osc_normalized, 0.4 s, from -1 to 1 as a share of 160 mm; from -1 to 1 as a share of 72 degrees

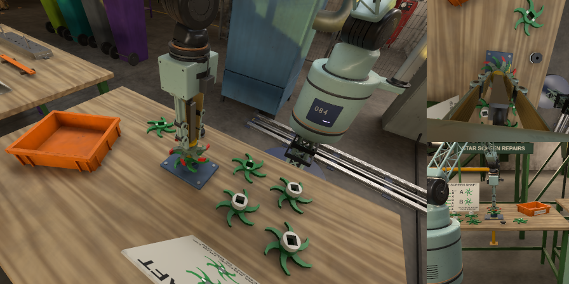R 742 -327 926, 0 0 -100, -100 2 0, 42. Base. Camera 1098 -48 1320, -65 -36 -68, -54 84 8

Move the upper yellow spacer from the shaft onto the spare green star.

[0.002, 0.003, 0.451, 0.000, 0.000, 0.000, 0.70, 0.000, 0.000, 0.000]
